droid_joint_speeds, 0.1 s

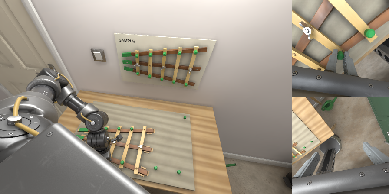R joints -29 140 46 109 -77 41 146, 454 -357 540, 0 0 -100, 0 -100 0, 110. L joints 57 60 -119 129 -47 -46 -75, 219 347 50, 0 -1 -100, -64 -77 1, 16. Torso joints 925. Base. Head 33 47. Camera 118 44 781, 58 37 -73, 54 -84 0

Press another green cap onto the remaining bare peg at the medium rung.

[-0.01, 0.02, 0.01, -0.01, 0.01, 0.00, 0.01, 0.00, 0.00, 0.01, 0.00, -0.02, 0.02, 0.02, -0.03, 1.00, 0.000, 0.000, 0.000, 0.00, 0.00, 0.00]
